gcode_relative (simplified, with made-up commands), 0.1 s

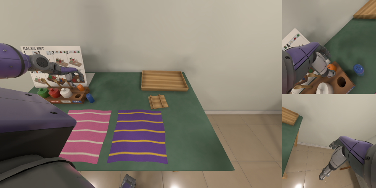R 458 -440 313, 0 0 -100, 100 0 0, 96, tips 15 -12 123, 21 106 124, 4 106 125, -13 107 122. L 355 621 130, 1 0 -100, -97 -26 -1, 50, tips 15 -14 125, 24 -79 125, 6 -80 125, -10 -41 66. Base. Head 28 48. Camera 138 37 536, 59 31 -74, 47 -88 0

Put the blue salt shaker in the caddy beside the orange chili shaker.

T2 G91 G1 X-2.3 Y-10.7 Z0.4 A-0.1 B-0.2 C-3.4 S49.9
